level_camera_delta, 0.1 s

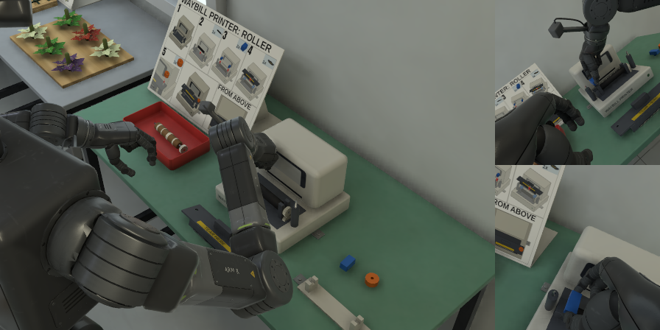R -4 938 1057, -20 95 24, 77 0 64, 15, tips 15 26 124, 15 67 125, 6 45 63, -10 42 56, -22 42 51. L -241 900 1016, 34 94 7, -84 34 -42, 35, tips 15 -22 125, 23 -71 125, 6 -71 125, -10 -40 66, -22 -39 60. Base. Camera 1052, 0 66 75, 100 1 0

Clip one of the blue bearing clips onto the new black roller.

R502506500500501500485t501516495i502484495m500500500r500500501l501500501 L500500500500500500499t500500500i500499500m500500500r500500500l500500500
